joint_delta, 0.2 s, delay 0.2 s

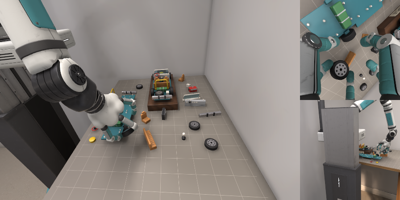R joints 44 48 113 48 41 -88, 444 -202 94, 22 46 -86, 97 -5 22, 73, tips 0 -44 147, 42 -13 147, 26 35 147, -26 37 147, -43 -15 147. Torso joints 806. Base. Camera 571 -560 406, -6 84 -55, 99 0 -11

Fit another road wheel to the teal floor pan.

R477429638439362261497t500500500i500500500m500500500r501495500l504504499
